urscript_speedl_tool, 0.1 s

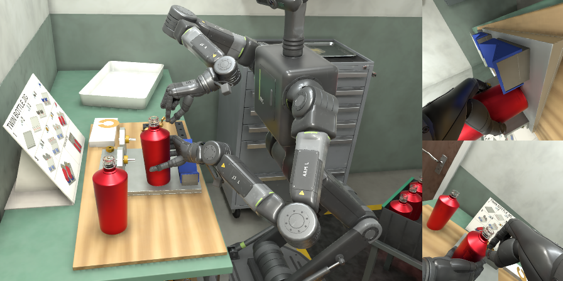R -102 526 1142, -40 91 -8, -89 -41 -19, 0, tips 14 34 124, 17 47 124, 6 44 69, -10 41 61, -21 40 55. L -141 662 1117, -94 34 -8, 7 -4 -100, 69, tips 16 -4 125, 22 -90 128, 5 -87 126, -13 -90 121, -28 -104 103. Base. Camera 762, 2 46 89, 100 -5 0

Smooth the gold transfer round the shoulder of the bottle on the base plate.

speedl(in_tool([0.034, -0.004, 0.010, -0.23, 0.00, -0.04]), a=5) # right
rq_move(255) # right
set_thumb([0.000, 0.000, 0.000]) # right
set_index([0.000, 0.000, 0.000]) # right
set_middle([0.000, 0.000, 0.000]) # right
set_ring([0.000, 0.000, 0.000]) # right
set_little([0.000, 0.000, 0.000]) # right
speedl(in_tool([0.000, 0.000, 0.000, 0.00, 0.00, 0.00]), a=5) # left
rq_move(108) # left
set_thumb([0.000, 0.000, 0.000]) # left
set_index([0.000, 0.000, 0.000]) # left
set_middle([0.000, 0.000, 0.000]) # left
set_ring([0.000, 0.000, 0.000]) # left
set_little([0.000, 0.000, 0.000]) # left
set_base([0.000, 0.000, 0.00])
